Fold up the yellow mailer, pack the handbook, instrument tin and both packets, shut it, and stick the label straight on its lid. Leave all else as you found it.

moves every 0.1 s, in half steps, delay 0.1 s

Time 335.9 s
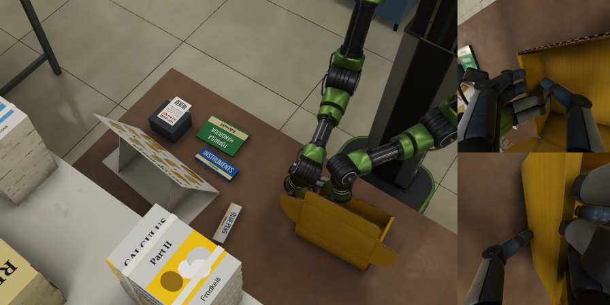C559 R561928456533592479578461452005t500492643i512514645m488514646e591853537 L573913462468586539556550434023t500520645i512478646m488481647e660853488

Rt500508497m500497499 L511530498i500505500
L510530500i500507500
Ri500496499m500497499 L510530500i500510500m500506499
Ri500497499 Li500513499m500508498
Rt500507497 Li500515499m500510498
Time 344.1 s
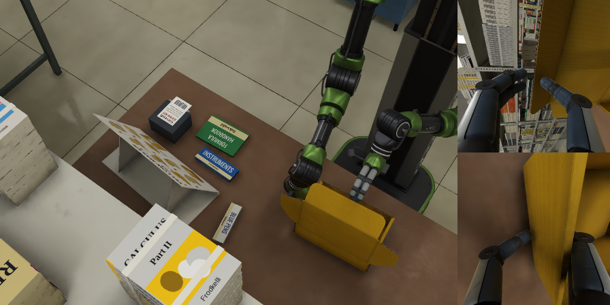C559 R561929456533592479578461452015t500488642i512520645m488520646e591853537 L589852430448514416507599512022t500520645i512481646m488481646e691860502

Rt500493503m500499501 L511478515
Rt500494502
hold
hold
hold
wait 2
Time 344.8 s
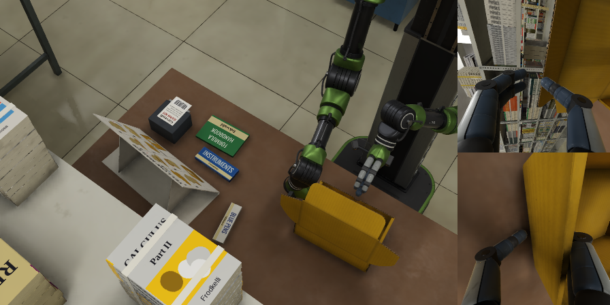C559 R561929456533592479578461452022t500480645i512519646m488519647e591853537 L590849432448514416507599512022t500520645i512481646m488481646e692860502

L502498504
hold
hold
L501498503
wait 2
R501452498501500503500t500492501i500508500m500508500 Lt500509500i500491500m500492500
R501406496504500505500t500483501i500517500m500516500 Lt500517500i500483500m500483500
R499366494504500508500t500476501i500524500m500524500 Lt500523500i500476500m500476500
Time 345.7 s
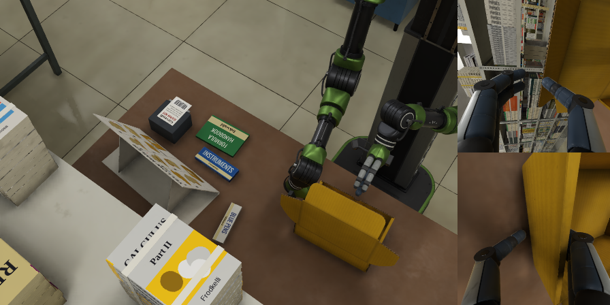C559 R561926456533592479578461451030t500476645i512523646m488523647e591853537 L590848433448514416507599512031t500525645i512477646m488477646e692860502

R499354497504496508500t500479500i500521500m500521500 Lt500526500i500474500m500473500
R489354505501476513500 Lt500527500i500473500m500473500
R478362514499454519500 Lt500525500i500473500m500477500
R467382526499432526500 Lt500520500i500480500m500477499
R461402532498420530500 Lt500513500i500486499
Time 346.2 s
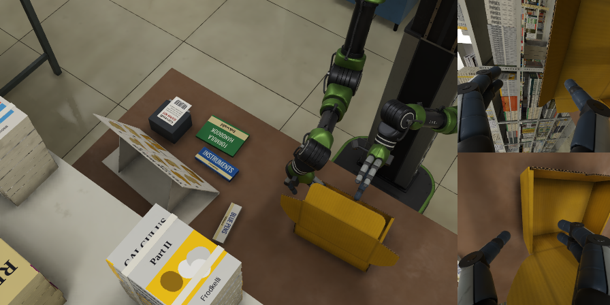C559 R559899456527595484588469463077t500452646i512546647m488546647e592854537 L590848433448514416507599512110t500564646i512436647m488438647e692860502

R458420536502414533500 Lt500508500
R455430537505412535500 Lm500498500
R457440538507414539500 Li500499500
R459446535508418537500
R472464527505440528500
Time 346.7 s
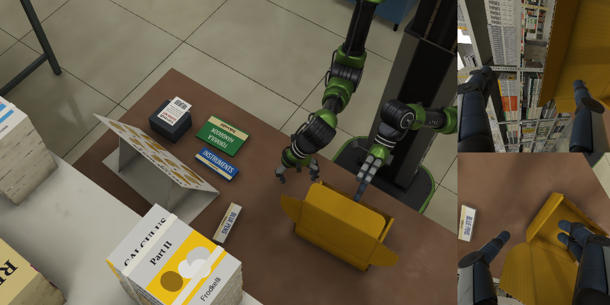C559 R550884463509600497598491518077t500452646i512547647m488547647e594855542 L590848433448514416507599512126t500575646i512426646m488426646e692860502

R483478515503466517500
hold
hold
R502498501
hold
hold
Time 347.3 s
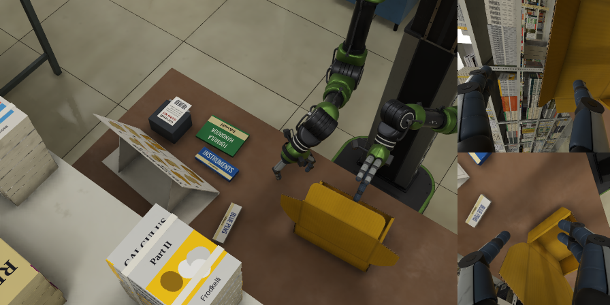C559 R547881465500600500593500538077t500452646i512547647m488547647e595857546 L590848433448514416507599512126t500575646i512426646m488426646e692860502

hold
hold
R503498502
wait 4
B500495499
B500487497
B501478495
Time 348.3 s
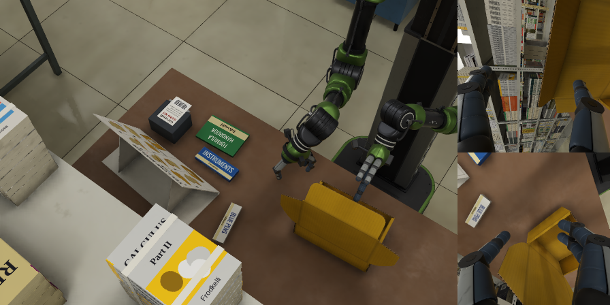C559 R547880466500600500593500538077t500452646i512547647m488547647e595857547 L590848433448514416507599512126t500575646i512426646m488426646e692860502

B501469493
B502460491
B502452490
B502445488
B502440487
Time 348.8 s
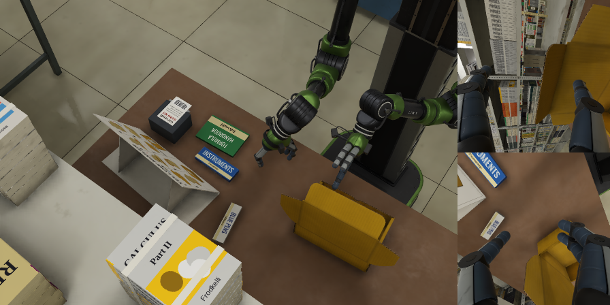C559 R530880479500600500594500535077t500452646i512547647m488547647e580857559 L573848445446514417507599512126t500575646i512426646m488426646e676860512

B502436486
B502433486
B502431485
B502431485
B502432485
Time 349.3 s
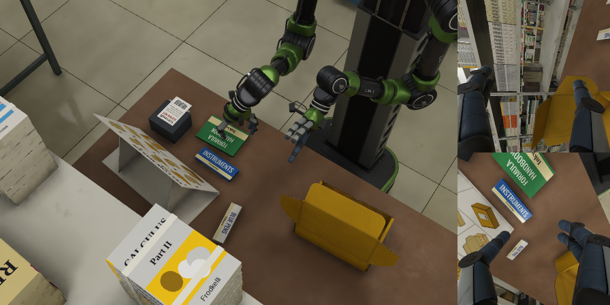C559 R500880506500600500595500530077t500452646i512547647m488547647e554857583 L540848470442514420508599511126t500575646i512426646m488426646e647860531

B502434485
B502438486
B502443488
B502449489
B502455490
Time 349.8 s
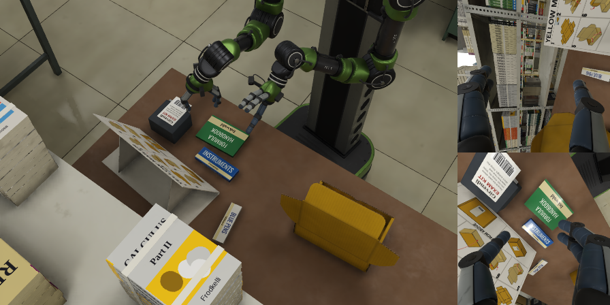C559 R470881535500600500597500525077t500452646i512547647m488547647e529857608 L509848497438514423509599511126t500575646i512426646m488426646e619860552

B501463492
B501472494
B501482496
B501491498
hold
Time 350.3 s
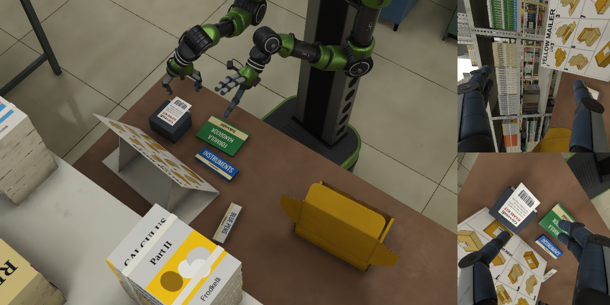C559 R455881551500600500597500523077t500452646i512547647m488547647e516857622 L493848512436514425509599510126t500575646i512426646m488426646e605860563

hold
hold
hold
hold
L497516510487522481500
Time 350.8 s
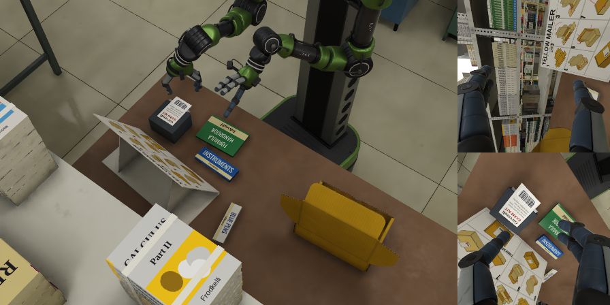C559 R455880550500600500597500523077t500452646i512547647m488547647e515857623 L493848511436514425509599511126t500575646i512426646m488426646e604860564

L498534514474544461500
L500550518464562445500
L499556520461570439500
L499558521460574436500
L495558524459574438500
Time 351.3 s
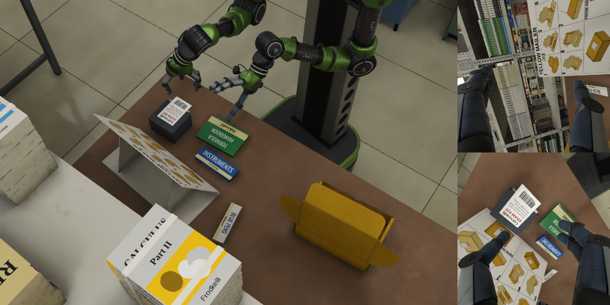C559 R455880551500600500597500523077t500452646i512547647m488547647e515857623 L492855514421521442532594489126t500575646i512426646m488426646e608860565

L495558524459576438500
L492558525461576439500
L493558523461576439500
L493560523461578439500
L493560523461578442500
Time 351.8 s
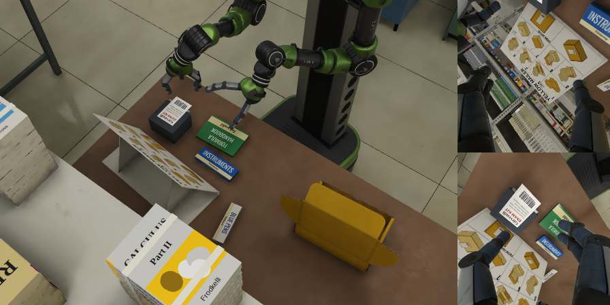C559 R455880551500600500597500523077t500452646i512547647m488547647e515857623 L490867519414545477550566444126t500575646i512426646m488426646e607860565

L493560523462580440500
L491560523461580442500
L491562523463580442500
L491564523463580442500
L491566524465582443500
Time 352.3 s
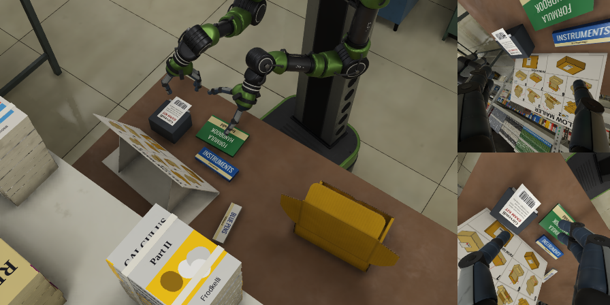C559 R455880551500600500597500523077t500452646i512547647m488547647e515857623 L489880524434575504528529409126t500575646i512426646m488426646e599860562

L491570524465582443500
L491574523465582443500
L491582523465582443500
L493594523467580444500
L494614522471572450500
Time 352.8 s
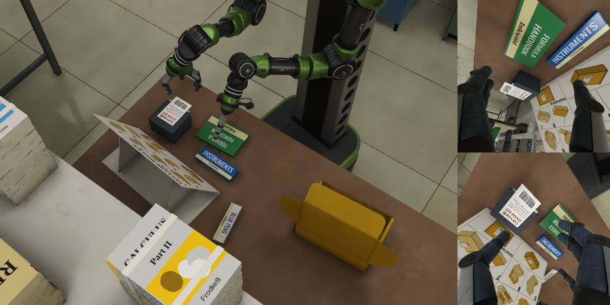C559 R455880551500600500597500523077t500452646i512547647m488547647e515857623 L487895529472596510479504402126t500575646i512426646m488426646e589859560

L494626517476558462500
L498600513484538477500
L502560505
L503522504497508496500
hold
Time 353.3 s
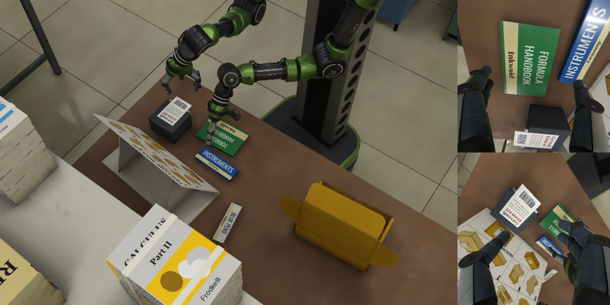C559 R455881551500600500597500523077t500452646i512547647m488547647e515857623 L487916531500600500446500416126t500575646i512426646m488426646e582857560

hold
hold
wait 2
L501498498
hold
hold
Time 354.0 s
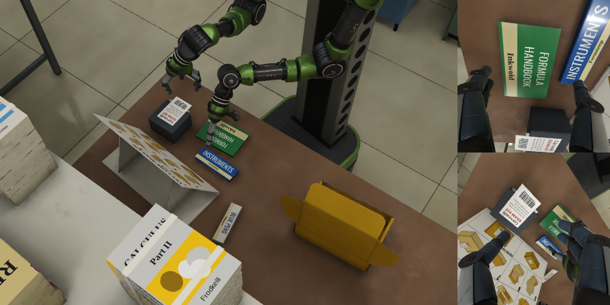C559 R455880551500600500597500523077t500452646i512547647m488547647e515857623 L487916531500600500445500417126t500575646i512426646m488426646e582857560

hold
hold
L520506518
L536512535
L554520550
L559520553
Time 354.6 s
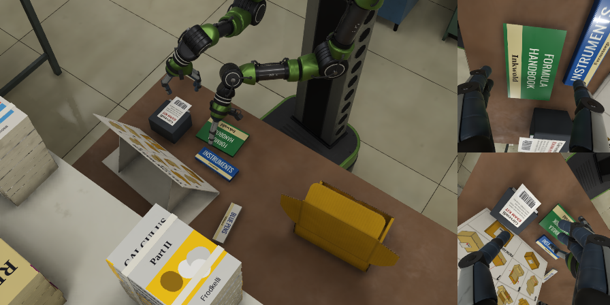C559 R455881551500600500597500523077t500452646i512547647m488547647e515857623 L490918534500600500445500417126t500575646i512426646m488426646e584858561

L560522555
L558522555
L556526554
L553534547
L537550533
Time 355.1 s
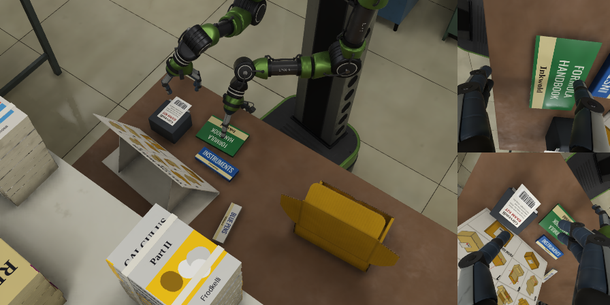C559 R455880551500600500597500523077t500452646i512547647m488547647e515857623 L501922545500600500445500417126t500575646i512426646m488426646e596860563

L522560519
L509550509
hold
hold
Lt500497501
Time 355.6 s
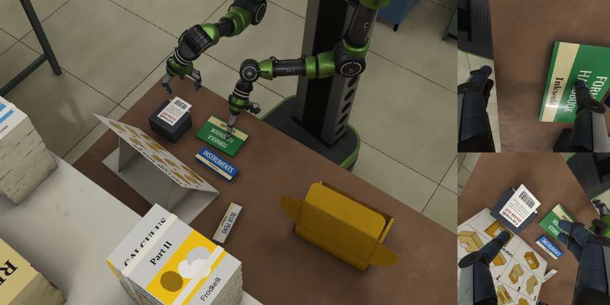C559 R455880551500600500597500523077t500452646i512547647m488547647e515857623 L504930548499600498445498416126t500578645i512426646m488426646e599860564

hold
Lt500496501
L503508499t500495501
L503496499t500495502
L502480501
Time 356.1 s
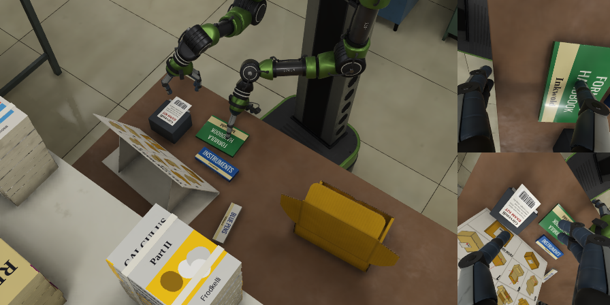C559 R455880551500600500597500523077t500452646i512547647m488547647e515857623 L504930548498600497445497416126t500577644i512426646m488426646e600860564

L504468502t500495502
L502456501t500495502
L502452501t500500501
L502450501t500502499
L504452502t500503499
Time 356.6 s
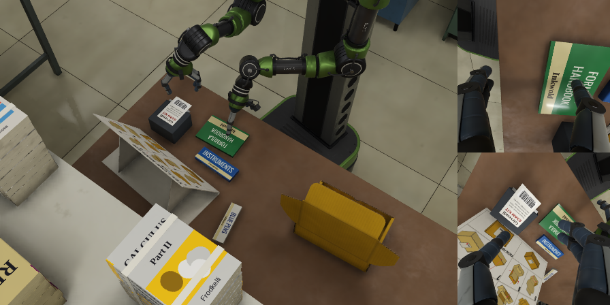C559 R455880551500600500597500523077t500452646i512547647m488547647e515857623 L504923548500600500445500417126t500573646i512426646m488426646e600860564

L502454501
L502466501
hold
hold
hold
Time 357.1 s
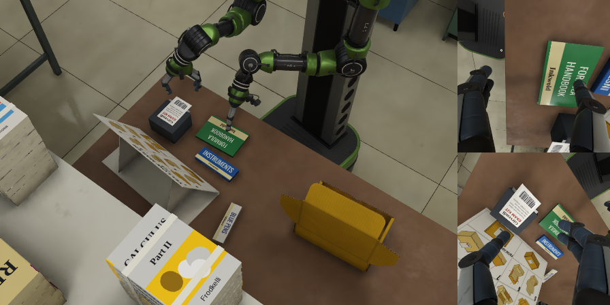C559 R455880551500600500597500523077t500452646i512547647m488547647e515857623 L504917548500600500445500417126t500575645i512426646m488426646e600860564

hold
L480504495
L460510487
L441514480
L433516477
L433518477
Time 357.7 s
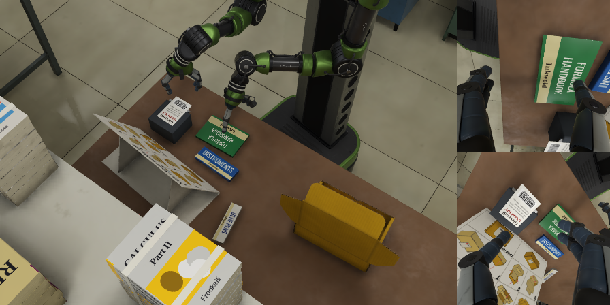C559 R455880551500600500597500523077t500452646i512547647m488547647e515857623 L500918546500600500445500417126t500575645i512426646m488426646e595860564

L433518477
L433516477
L433516477
L440522478
L447532481
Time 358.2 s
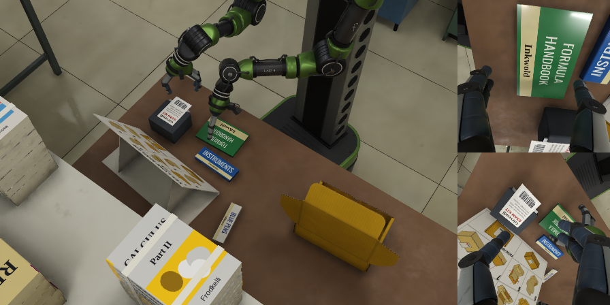C559 R455880551500600500597500523077t500452646i512547647m488547647e515857623 L486921542501600500445500417126t500575645i512426646m488426646e581857562

L466546488
L483554494
L496544498
L500526500
hold
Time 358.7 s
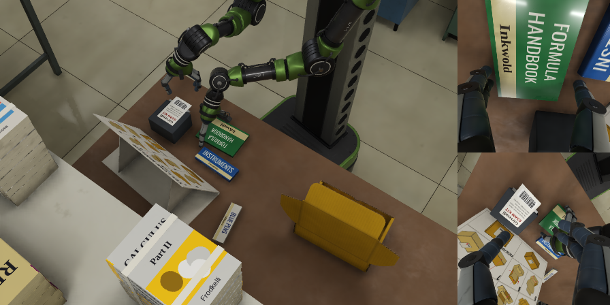C559 R455881551500600500597500523077t500452646i512547647m488547647e515857623 L479930539501600500445500417126t500575645i512426646m488426646e572855561

hold
hold
hold
Lt500491500i500509500m500509500
Lt500488500i500512500m500513500
Lt500488500i500512500m500512500
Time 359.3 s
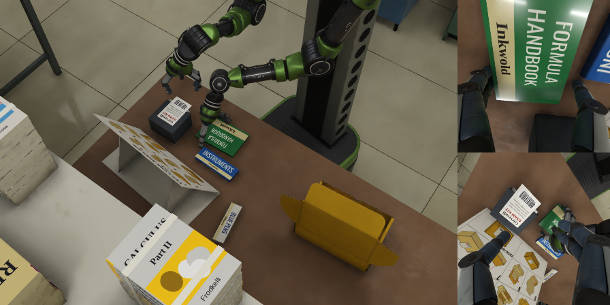C559 R455880551500600500597500523077t500452646i512547647m488547647e515857623 L479931539500600500445500417122t500571646i512431647m488431647e572854561

Lt500493501i500504501m500504501
Lt500481504i500514503m500514503
Lt500466503i500526504m500526504
Lt500462501i500532503m500531503
Lt500460499i500534501m500533501
Lt500461499m500533501
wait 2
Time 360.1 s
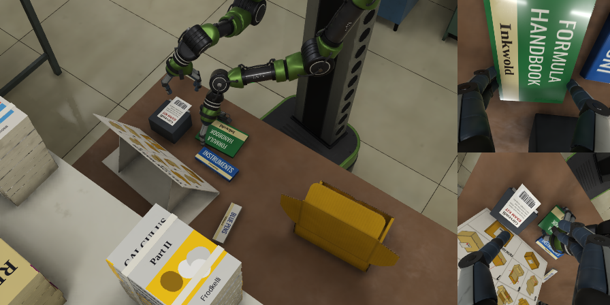C559 R455880551500600500597500523077t500452646i512547647m488547647e515857623 L479931539500600500445501417108t500562646i512436647m488437647e572854561

R515508474500488500500 L504456500
R517510468500486500500 L506418501499502502500
L504414500
L504442500
R505500498500498500500
L502490501
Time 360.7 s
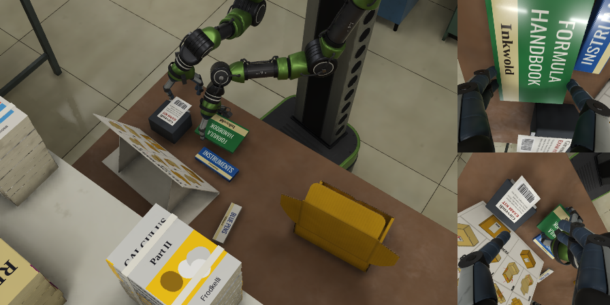C559 R457882547500600500596500529077t500452646i512547647m488547647e515856621 L479921539499600500444500417108t500562646i512437647m488437647e575856561

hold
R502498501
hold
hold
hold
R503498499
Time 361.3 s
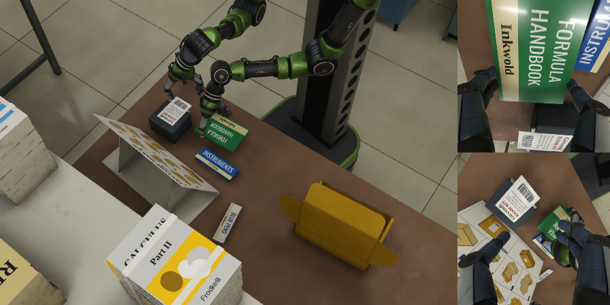C559 R457882547500600500596500529077t500452646i512547647m488547647e515856621 L479920539500600500444500417108t500562646i512437647m488437647e575856561

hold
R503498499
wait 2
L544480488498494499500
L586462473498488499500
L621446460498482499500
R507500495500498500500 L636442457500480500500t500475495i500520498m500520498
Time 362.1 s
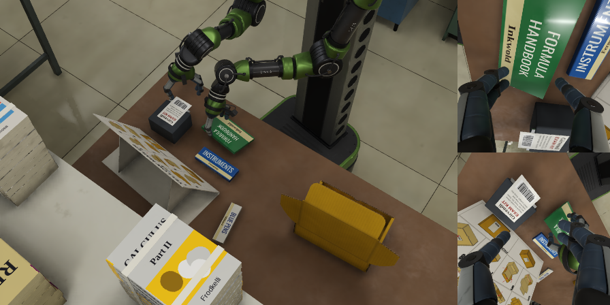C559 R457882546500600500596500529077t500452646i512547647m488547647e515856621 L486917537500600500447499415057t500535647i512460649m488460649e580857561

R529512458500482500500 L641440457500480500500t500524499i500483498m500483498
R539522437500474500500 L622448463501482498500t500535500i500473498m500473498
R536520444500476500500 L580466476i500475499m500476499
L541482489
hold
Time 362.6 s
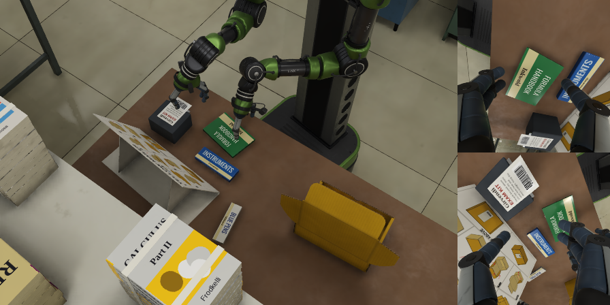C559 R462885539500600501592499539077t500452646i512547647m488547647e515856619 L509907529499600500457500410095t500557646i512444647m488444647e600860563

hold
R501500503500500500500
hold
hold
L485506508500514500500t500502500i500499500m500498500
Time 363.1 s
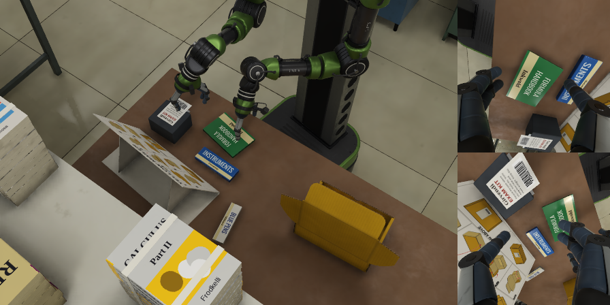C559 R462885538500600501591499541077t500452646i512547647m488547647e516856618 L510906529500600500457500409100t500559645i512442647m488442647e601860563

L465514517500526500500t500510500i500490500m500490500
L449520522500536500500t500513501i500487501m500487501
L445524527500540500500t500511501i500487500m500487500
L442524528499542502500t500507500
L445526527501542503500
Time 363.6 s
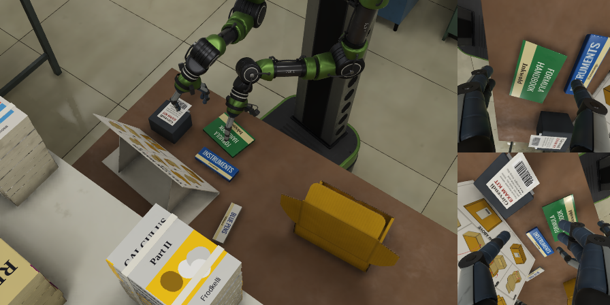C559 R462885538500600501591499540077t500452646i512547647m488547647e516856618 L502910532501600500441500419126t500573646i512427647m488427647e597860563

L457534521501534503500
L468542516501526503500
L484534510
L491520505
hold
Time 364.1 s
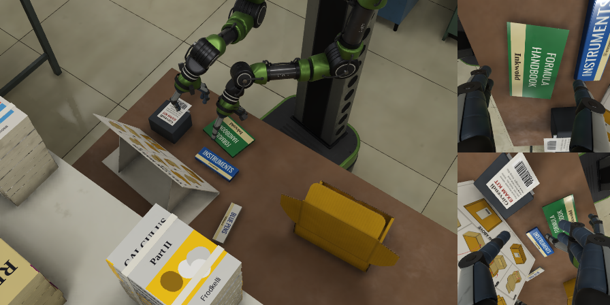C559 R462885538500600501591499540077t500452646i512547647m488547647e516856618 L494917536500600500426500432126t500575646i512426647m488426647e593859562

hold
L502500501500500500500
hold
L502502501
L498516499
L495534496
L494550495
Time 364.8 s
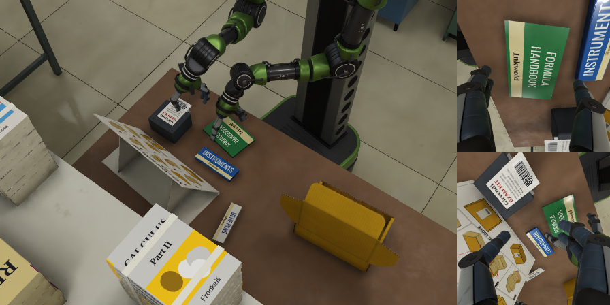C559 R462885538500600501591499540077t500452646i512547647m488547647e516856618 L494918536500600500426500433126t500575646i512426647m488426647e593859562

L495556496
L498560499
L500556500
L502540501
L502522501
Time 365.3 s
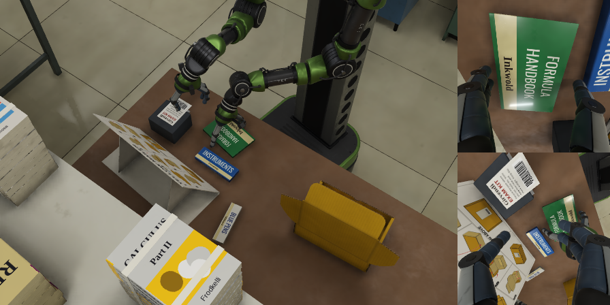C559 R462885538500600501591499540077t500452646i512547647m488547647e516856618 L493929535500600500426500433126t500575646i512426647m488426647e590859561

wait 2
Li500501500
hold
Lt500496500i500505500m500505500
Lt500488500i500512500m500512500
Li500512500
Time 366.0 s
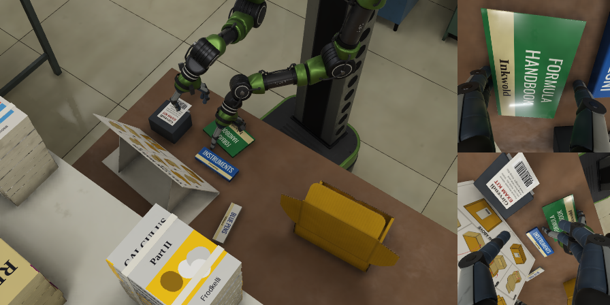C559 R462885538500600501591499540077t500452646i512547647m488547647e516856618 L493932535500600500426500433126t500573646i512428647m488428647e590859561

Lt500489500i500511500m500511500
Lt500496502i500503502m500503502
Lt500482504i500514504m500514504
Lt500466503i500526504m500526504
Lt500463501i500531503m500530503
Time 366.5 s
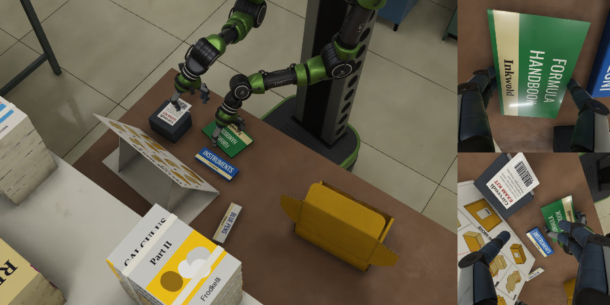C559 R462885538500600501591499540077t500452646i512547647m488547647e516856618 L493931535500600500426500433109t500562647i512436647m488435648e590859561

Lt500462499i500533502m500532502
Lm500533502
Li500534501
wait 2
L504462502
L507424499
L520390494499498502500
L539382488500496500500
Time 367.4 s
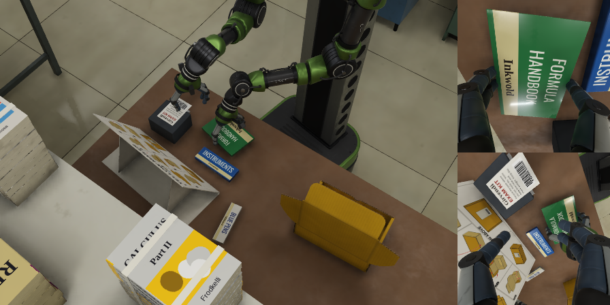C559 R462885538500600501591499540077t500452646i512547647m488547647e516856618 L493925535500600500426500433108t500561646i512436647m488436648e591859561

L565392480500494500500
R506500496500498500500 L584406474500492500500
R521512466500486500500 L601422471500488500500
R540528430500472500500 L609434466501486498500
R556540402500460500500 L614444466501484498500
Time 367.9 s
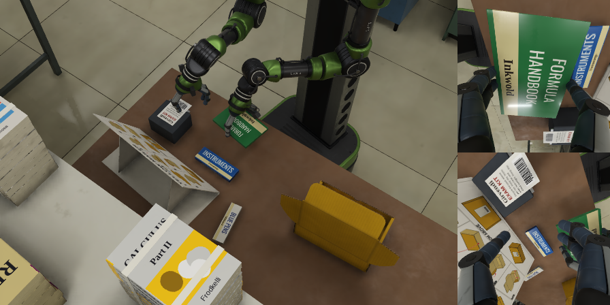C559 R464886535500600501590499544077t500452646i512547647m488547647e516855618 L507906530499600500430499429108t500561646i512436647m488436648e602860563

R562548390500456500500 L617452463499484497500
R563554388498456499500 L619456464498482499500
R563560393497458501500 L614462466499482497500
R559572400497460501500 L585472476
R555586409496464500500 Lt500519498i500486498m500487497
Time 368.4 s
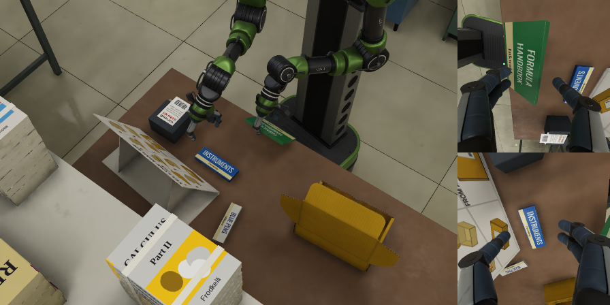C559 R475896514500600502574499567077t500452646i512547647m488547647e516852608 L530897523499600500438500421054t500533647i512462649m488460650e617859569

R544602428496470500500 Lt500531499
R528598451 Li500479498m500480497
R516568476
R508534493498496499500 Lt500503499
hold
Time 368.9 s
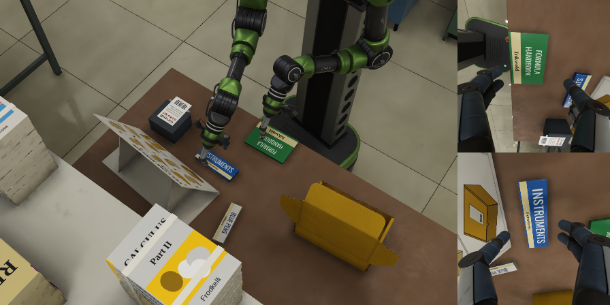C559 R482913502500600501563500578078t500452646i512547647m488547647e516848599 L534896521500600500440500420099t500559646i512442647m488442647e621858571

hold
hold
R499504502 L501512507t500502500i500498500m500498500
R500508500 L501526512499498502500t500511500i500489500m500489500
R500512500 L501540516t500515500i500485500m500485500
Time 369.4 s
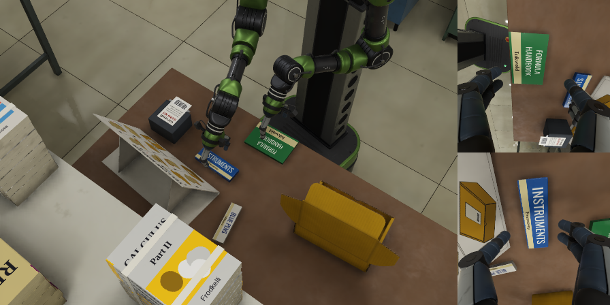C559 R482914502500600500562500579078t500452646i512547647m488547647e516847599 L534896522500600500440500420103t500561646i512440647m488440647e621858571

R500512500 L503544517497496501500t500512500
R502508501500498500500 L502544519
L502544519497496501500
L502544519
L501544516498498504500
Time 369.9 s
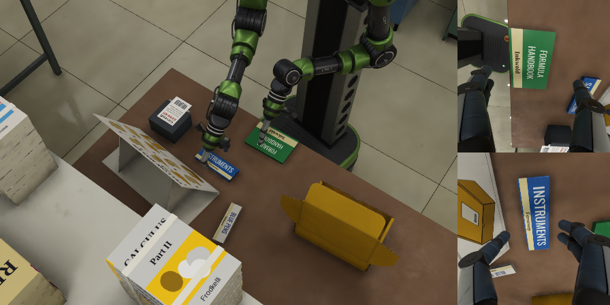C559 R482916502500600500561500579078t500452646i512547647m488547647e516847598 L534905525500600499442499419126t500575646i512426647m488426647e624858572

L502544514499498502500
L501546512
L500546509
L502544505
L501532503
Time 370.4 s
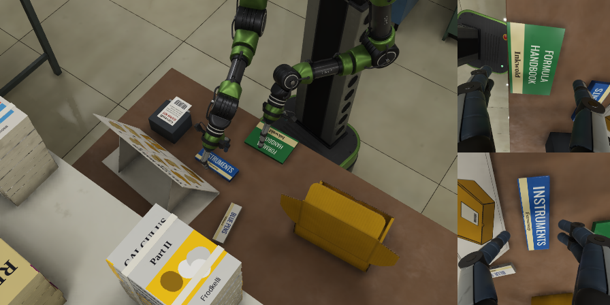C559 R482916502500600500561500579078t500452646i512547647m488547647e516847598 L534914527499600498443498418126t500575646i512426647m488426647e626857571

hold
hold
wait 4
R498500504 L500500504
hold
hold
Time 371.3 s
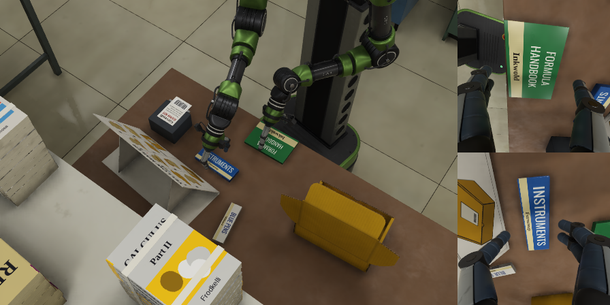C559 R482916502500600500561500579078t500452646i512547647m488547647e516847598 L534918527499600498443498418126t500575646i512426647m488426647e626857572

hold
hold
R500522509 L501522503
R502546514497502501500 L501544503
R502566514 L499562502
R502568510 L499566502
